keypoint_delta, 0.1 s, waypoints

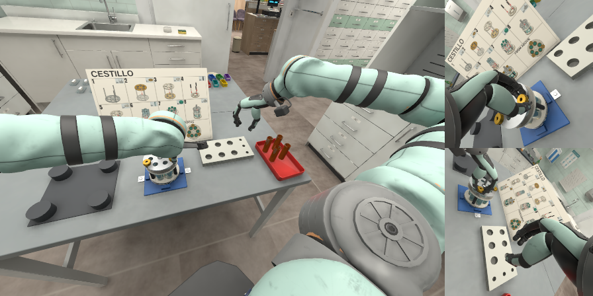R 97 296 396, 0 100 1, -84 0 54, 28, tips 13 19 104, 20 60 105, 5 59 105. L -121 383 320, 0 100 -1, 41 -1 -91, 16, tips 13 -26 104, 20 -54 105, 5 -55 105. Base. Camera 498, 6 71 70, 100 -9 0

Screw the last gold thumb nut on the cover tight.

R499500501503500496496500502t500500500i500499500m500500500 L497500500483499513521499488t501492497i500504499m500504498 B500499500
